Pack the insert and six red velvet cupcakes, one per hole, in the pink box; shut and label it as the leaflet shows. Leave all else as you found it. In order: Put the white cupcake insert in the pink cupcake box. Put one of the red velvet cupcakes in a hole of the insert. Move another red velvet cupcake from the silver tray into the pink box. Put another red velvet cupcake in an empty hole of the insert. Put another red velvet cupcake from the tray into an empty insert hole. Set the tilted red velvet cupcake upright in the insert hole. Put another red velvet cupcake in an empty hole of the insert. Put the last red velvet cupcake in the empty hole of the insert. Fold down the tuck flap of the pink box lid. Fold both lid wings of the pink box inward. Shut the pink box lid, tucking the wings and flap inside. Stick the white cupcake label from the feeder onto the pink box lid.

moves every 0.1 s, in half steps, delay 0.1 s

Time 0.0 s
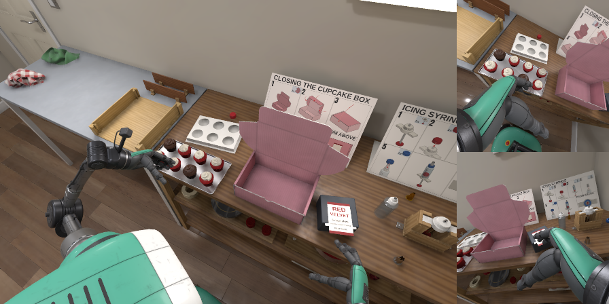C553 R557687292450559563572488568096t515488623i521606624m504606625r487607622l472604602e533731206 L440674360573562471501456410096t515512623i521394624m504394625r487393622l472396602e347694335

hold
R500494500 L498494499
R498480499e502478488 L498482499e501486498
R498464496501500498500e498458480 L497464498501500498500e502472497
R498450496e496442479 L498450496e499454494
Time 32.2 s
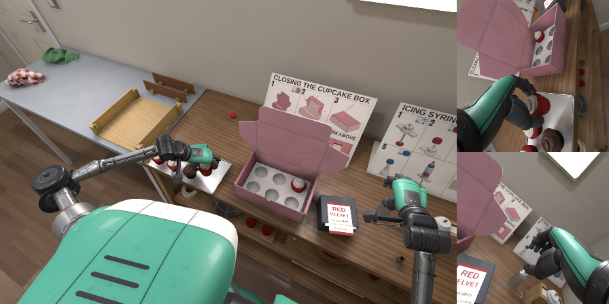C553 R605670334514590542528456585034t515523625i521571625m504571625r488572622l472574610e577682223 L467700380495597524402500480053t515488625i524421626m506419626r491459560l479460554e366653337

L604478498
L612494497t500494499i499503499m500504499
L612498497500500500500
L612498497
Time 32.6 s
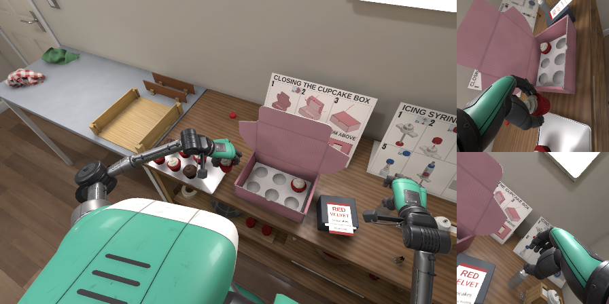C553 R605671334514590542528456585034t515523625i521571625m504571625r488572622l472574610e577682223 L487694380495597523402500480052t515487625i524421625m506419625r490459559l479459554e385665349

L612498497
L612500497
L612500497
L614500496500500498500
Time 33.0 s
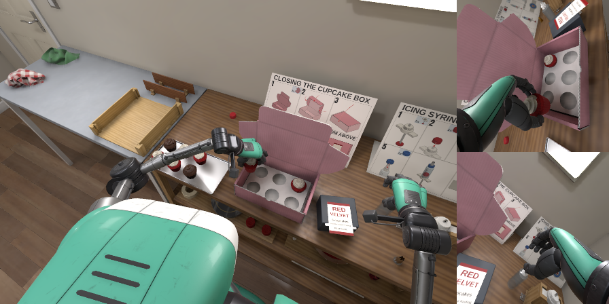C553 R605671334514590542528456585034t515523625i521571625m504571625r488572622l472574610e577682223 L513693379494597523402499480051t515487624i523422625m506420625r490459559l479459554e409671356

L610502497
L596512498
L576520501
L544528502
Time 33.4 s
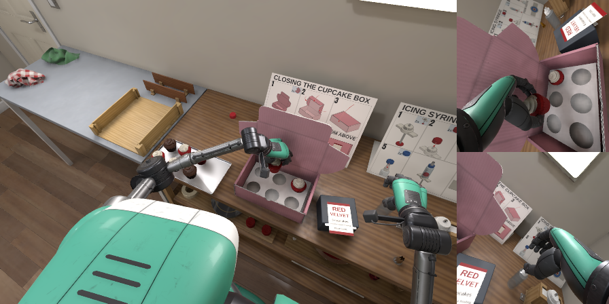C553 R605671334514590542529456585034t515523625i521571625m504571625r488572622l472574610e577682223 L535695378494597523402499480051t515487624i523422625m506420625r490459559l479459554e431670356

L517528504
L501520504t500495500i500503501m500504500
hold
hold
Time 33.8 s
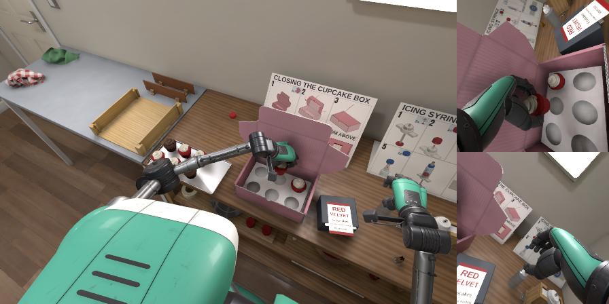C553 R605671334514590542528456585034t515523625i521571625m504571625r488572622l472574610e577682223 L539699378495597524402500480050t515486624i523422625m506420625r490459559l479459554e436671354

L500500500
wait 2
L498500500
hold
L500500500
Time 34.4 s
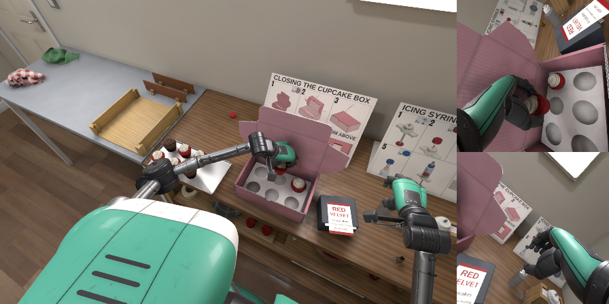C553 R605671334514590542528456585034t515523625i521571625m504571625r488572622l472574610e577682223 L539699378495597524402500480050t515487624i523423626m506421626r490459559l479459554e435671354

hold
hold
L502520500
L504542499
L504560499e496516493
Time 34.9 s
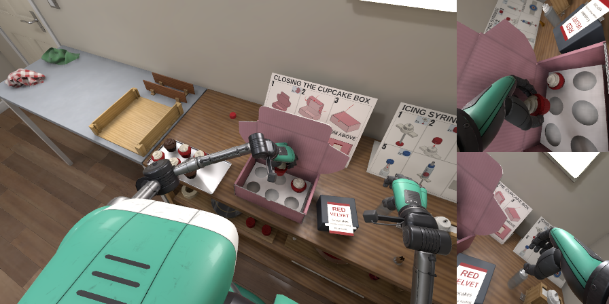C553 R605671334514590542528456585034t515523625i521571625m504571625r488572622l472574610e577682223 L539702378495597524402500480050t515486624i523423626m506421626r490459559l479459554e435672354

L502560500
L500556500
L498544500t499493499i500503499m500504499
L500534498
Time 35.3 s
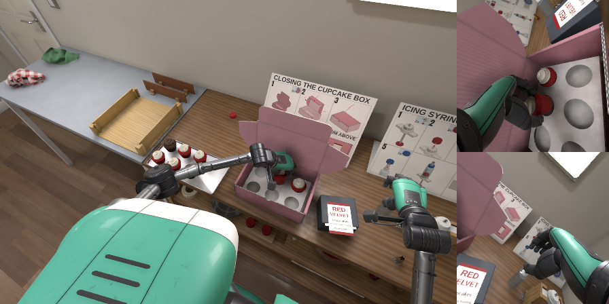C553 R605671334514590542528456585034t515523625i521571625m504571625r488572622l472574610e576682223 L540713378495597523402500480048t515486624i523423626m506423625r490459559l479459554e435676352

L500532498i500505499m500503499
L500524500
L500518500t501496500i500503500m500502500
Lt500499500i499500500m500501500
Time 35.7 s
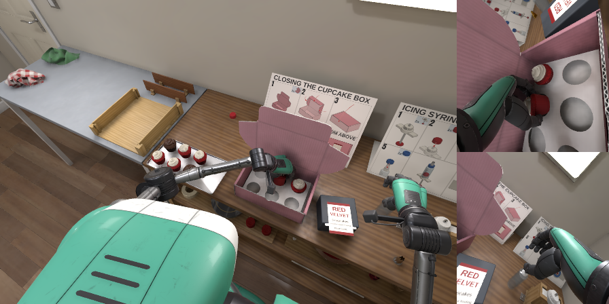C553 R605671334514590542528456585034t515523625i521571625m504571625r488572622l472574610e576682223 L540719378496597524402500480046t514485624i524425625m506424625r490459559l479459554e435678351

Lt500501500i500498500m500499500
Lt500501500i500497500m500499500
Lt500502500i500496500m500498500
Lt500503500i500496500m500498500
